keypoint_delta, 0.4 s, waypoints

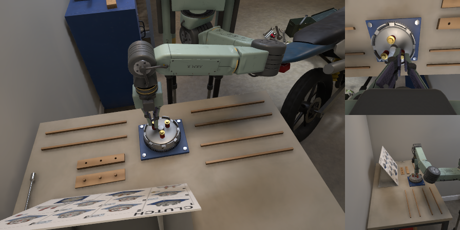R -87 560 441, 0 100 0, -99 0 -11, 6. Base. Camera 661, -3 77 64, 100 4 0

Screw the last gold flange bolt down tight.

R500500502503500473497500526 B500500500
